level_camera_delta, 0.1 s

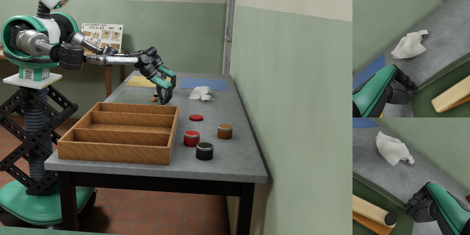R -44 470 1660, 2 100 6, 100 -2 -7, 0, tips 15 40 125, 21 51 126, 5 49 125, -12 46 121, -28 49 109. L -29 470 1876, 0 100 -6, -100 0 7, 0, tips 15 -40 125, 22 -52 126, 5 -50 125, -12 -47 122, -28 -49 110. Base. Camera 1325, 1 32 95, 100 -3 0

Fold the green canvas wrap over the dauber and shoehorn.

R499497499499499498501t504535482i499480491m500492495r500500500l500500500 L500497501500500498501t504465483i496521490m500509496r500500500 B500500500
